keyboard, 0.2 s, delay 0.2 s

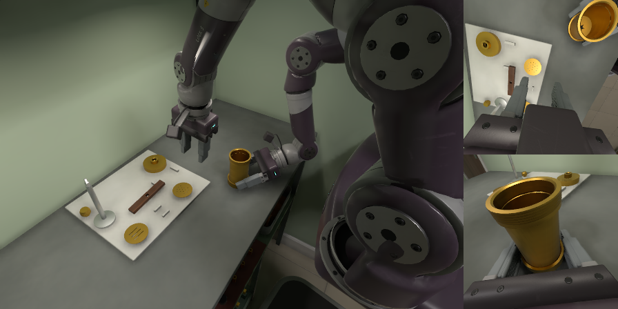R 38 555 545, -90 37 -21, -23 1 97, 66. L -78 404 480, -8 99 10, 85 12 -51, 42. Base. Camera 575, 2 65 76, 100 -4 0

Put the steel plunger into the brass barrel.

R> x10 L> a41 r5 s23 i4 q20
